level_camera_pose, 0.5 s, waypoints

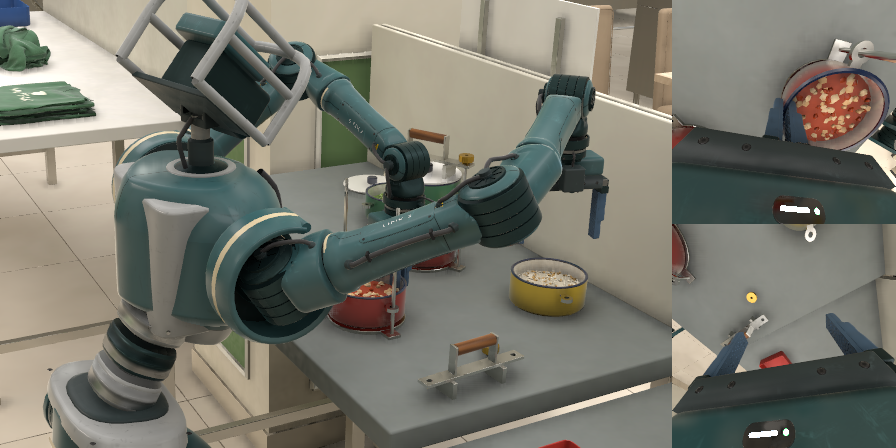R 349 555 1463, 2 100 -1, 98 -2 20, 110. L 126 705 1614, -1 100 0, -88 -1 -48, 5. Base. Camera 1584, 1 35 94, 100 -3 0
R587639616502600499598498520110 L532676654499600500412499452005 B500500500

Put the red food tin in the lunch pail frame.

R587639616501600499598499521110 L532677654499600499412499452020
